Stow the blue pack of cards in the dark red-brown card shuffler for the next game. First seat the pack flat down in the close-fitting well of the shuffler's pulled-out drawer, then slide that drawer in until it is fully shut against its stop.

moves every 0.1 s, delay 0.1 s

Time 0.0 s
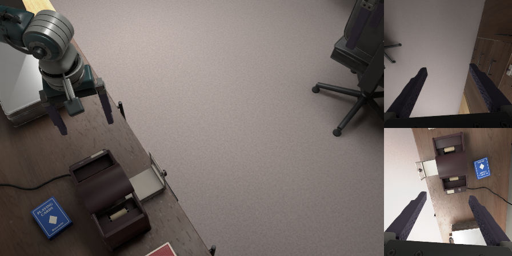C557 R449659356502600499404502471080e396588372 L588637398500600496430497429080e573577454

hold
R498503496498499499500
R494507489495497497500
R486514479490494495500
R480521468485491492500
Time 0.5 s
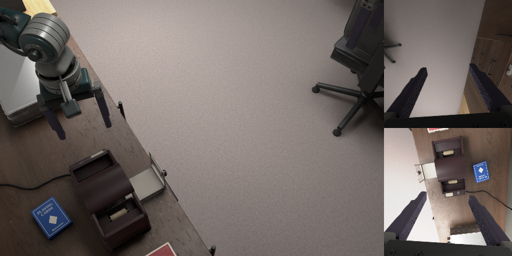C557 R448661353505600495405503469080e395587373 L588637398500600496430497429080e573577454

R473525464481489490500
R467524464479487489500
R464518473480487490500
R464512483482489491500
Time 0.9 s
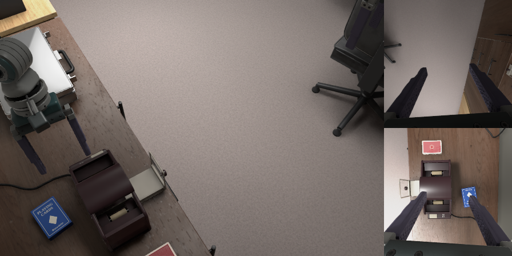C557 R436670340520594472412505454080e388579376 L588637398500600496430497429080e573577454

R467508492484490491500
R467507497485490491500
R464506501486490492500
R461504504487492494500
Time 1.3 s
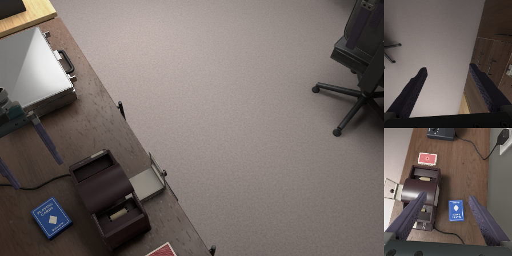C557 R423673336536582457420504441080e382577383 L588637398500600496430497429080e573577454

R467502504488493496500
R477502503491495497500
R490501501
hold
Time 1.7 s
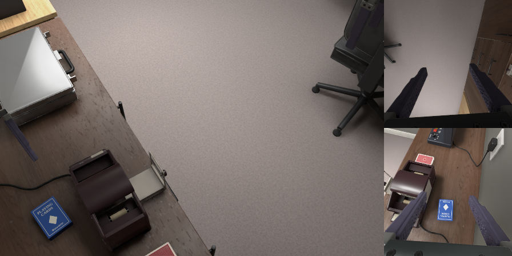C557 R411675338545574449425500434080e380585400 L588637398500600496430497429080e573577454

hold
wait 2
R500502500 L500502500
R500507500e500508500 L500507500e500507500
R500513500e500514501 L500513500e500514500
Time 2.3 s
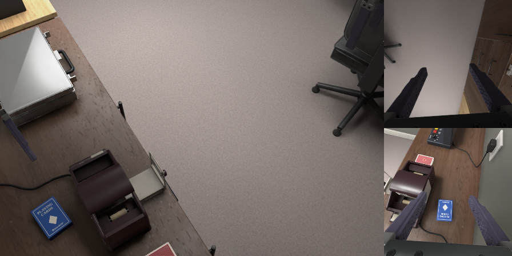C557 R411675338545573449425500434080e381586401 L588638398500600496430497429080e572577454

R500519499e500520500 L500519500e500520500
R500524500e501524500 L500524500e500522500
R500529500e503529499 L500529500e499525500
R500527500e502527500 L500526500e499524500
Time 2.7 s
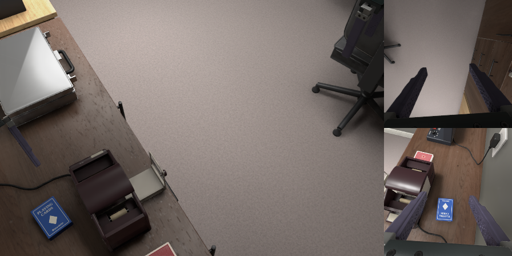C557 R411680337545573449425500434080e381593401 L588643398500600496430497429080e572584454

R500524500e501524500 L500524500e500523500
R500522500e500522500 L500522500e500522500
R500520500e499521500 L500521500e500521500
R500522500e500522500 L500521500e500522500
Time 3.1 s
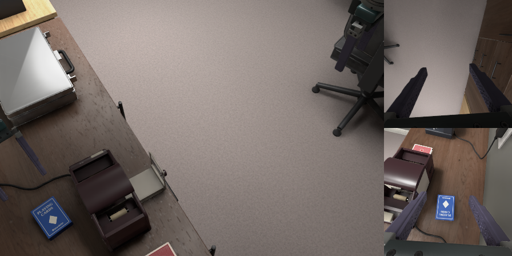C557 R411692338545573449425500434080e382603401 L588655398500600496430497429080e572593454

R500521500e499521500 L500521500e500522500
R500522500e500522499 L500522500e500522500
R500521500e499521499 L500521500e500522500
R500523500e500523500 L500523500e500522500
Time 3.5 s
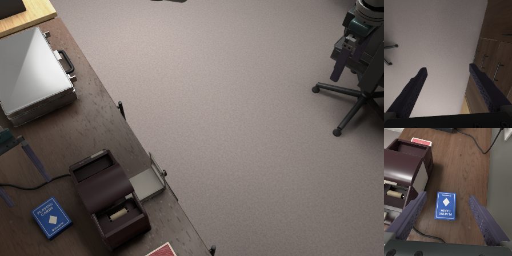C557 R411701337545573449425500434080e382612401 L588664398500600496430497429080e572602454

R500523500e500523500 L500523500e500523500
R500522500e500523500 L500522500e500523500
R500522500e500522500 L500521500e500522500
R500521500e500522500 L500521500e500522500
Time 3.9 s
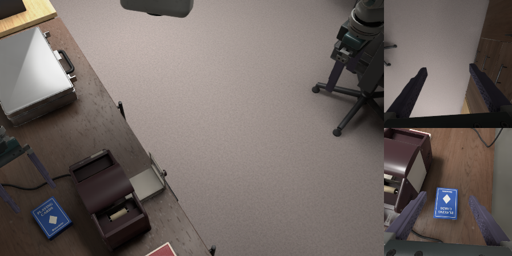C557 R411710338545573449425500434080e382621401 L588673398500600496430497429080e572611454

R500521500e500521500 L500521500e500521500
R500521500e500521500 L500521500e500521500
R500519500e499519500 L500519500e501520500
R500514500e496515500 L500514500e501518500
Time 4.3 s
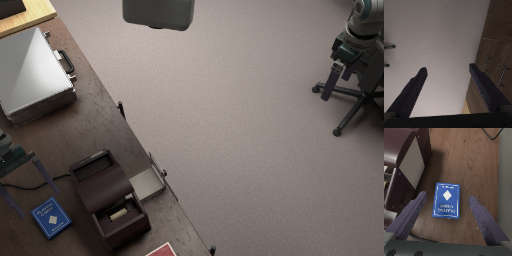C557 R411718337545573449425500434080e382629401 L588681398500600496430497429080e572620454

R500508500e497508500 L500508500
Re499503500
R500500500
hold
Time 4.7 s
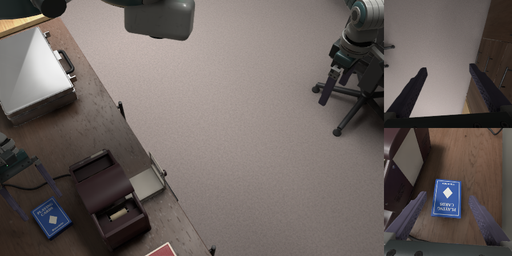C557 R411722337545573449425500434080e381633401 L588685398500600496430497429080e573625454

hold
hold
R502505498
R504510496500500500495
R506516493
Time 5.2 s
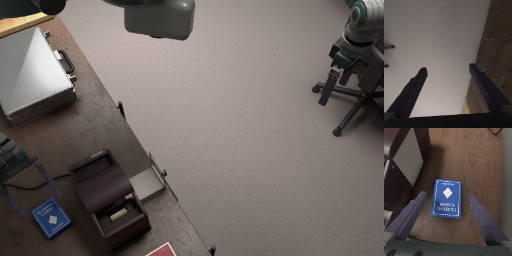C557 R411722337545573449425500434080e381634401 L588685398500600496430497429080e573625454

R507519492
R507517492
R506513494500500500497
R503508497
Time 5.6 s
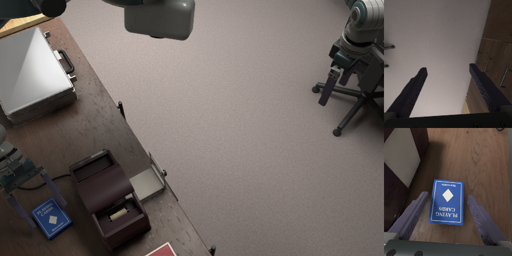C557 R414728335545573449425500434075e386640398 L588685398500600496430497429080e573625454

hold
hold
R500500500500500500495
hold
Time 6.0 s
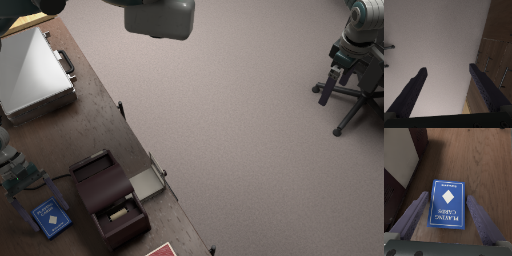C557 R415731334545573449425500434072e388642397 L588685398500600496430497429080e573625454

R500500500500500500495
hold
R500500500500500500495
hold
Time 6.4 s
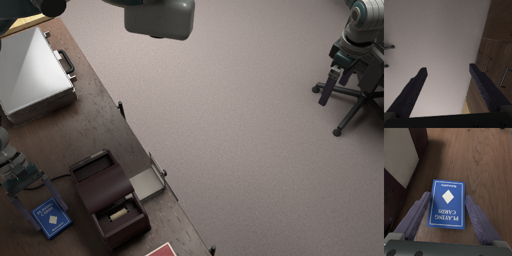C557 R415731334545573449425500434065e388642397 L588685398500600496430497429080e573625454

hold
hold
R500490499500501500500
R501479497501504500500
R503468489504514499500
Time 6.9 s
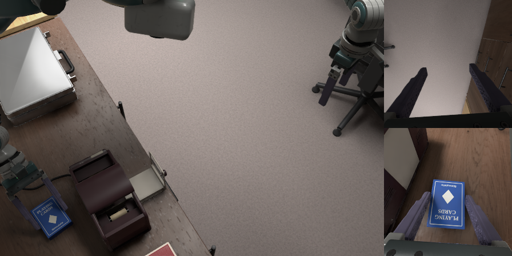C557 R415729333544573449424500435065e387641397 L588685398500600496430497429080e572625454

R506463483506524499500
R509461479508531498500
R509463480508533498500e496465470
R510463481508533498500e502471470
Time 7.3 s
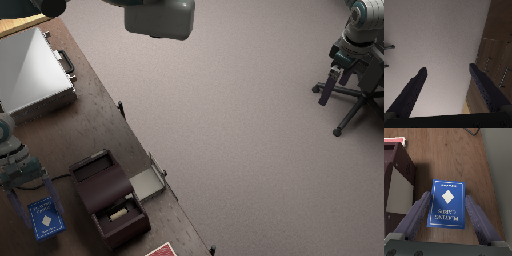C557 R417714327527578443407506463065e380627391 L588685398500600496430497429080e573625454

R512465485509532499500
R515469490508530499500
R516472495507527499500e509504486
R518477501506524499500e509522496
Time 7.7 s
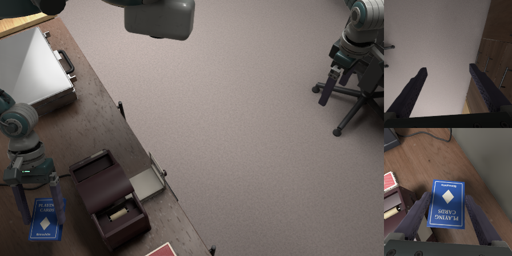C557 R422702321507583445400509501065e382617379 L588685398500600496430497429080e573625454

R525480507506523499500
R531483512506522499500
R538486518506520499500
R543489524505518499500
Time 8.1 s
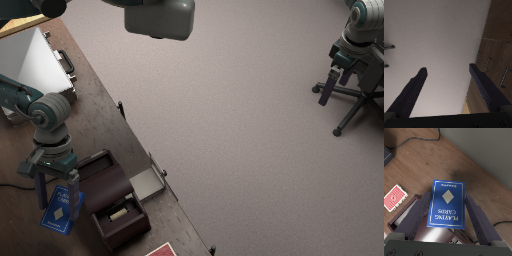C557 R433693325490588454408509537065e388630377 L588685398500600496430497429080e573625454

R547492529504516500500
R547494531504514500500
R544495529503512499500e547515484
R538496526503510499500e535491471
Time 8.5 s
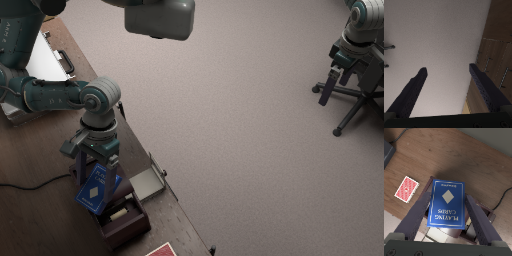C557 R451690336481591462418507556065e407646374 L588685398500600496430497429080e573625454

R530497522503509500500e528476465
R529499522503510500500e531474467
R534500527504511499500e541477474
R536502530504512499500e545485483
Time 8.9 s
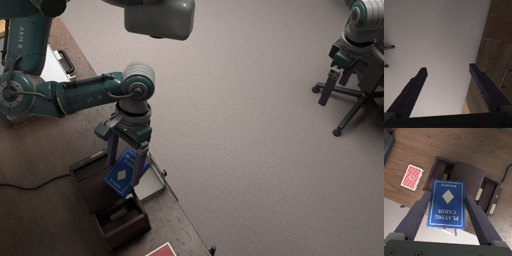C557 R465689346477592467425505566065e421641362 L588685398500600496430497429080e573625454

R533506530504513500500e543494494
R527513528504513500500e535501502
R520517525503512499500e526502504
R514519521503510499500e518501503
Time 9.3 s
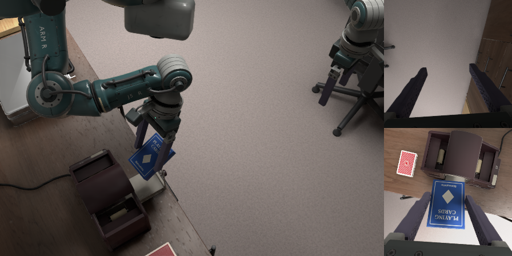C557 R477693357472593476438502578065e438638359 L588685398500600496430497429080e573625454

R510518518503508499500e514500502
R507513513502506499500e510499502
R504506507e505499501
hold
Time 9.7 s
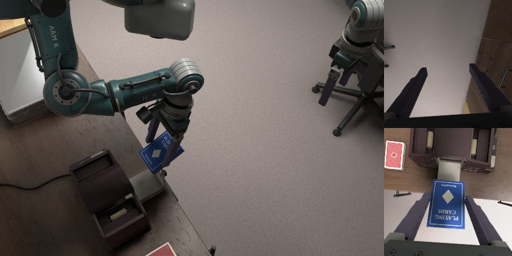C557 R481699364471594481446500584065e445638360 L588685398500600496430497429080e573625454

R500500500
hold
R499500499
R495504496502502498500e490496495
R489508492505503495500e479492491
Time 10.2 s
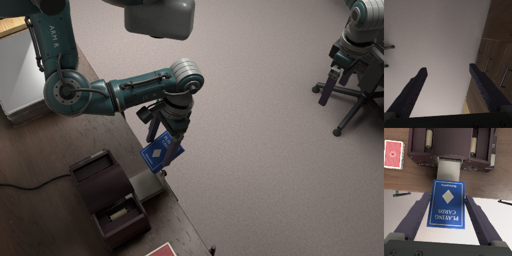C557 R481699364471594482446500584065e445638360 L588685398500600496430497429080e572625454

R481514487508505493500e466492491
R477519484510506491500
R476522483509507492500
R479520485507505494500
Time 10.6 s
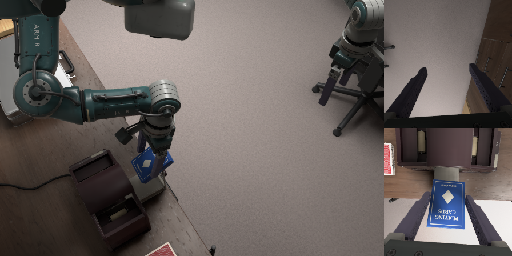C557 R473706358480598495453495588065e433635357 L588685398500600496430497429080e573624454

R485515490504503496500
R490509493
R495504495
R498502495
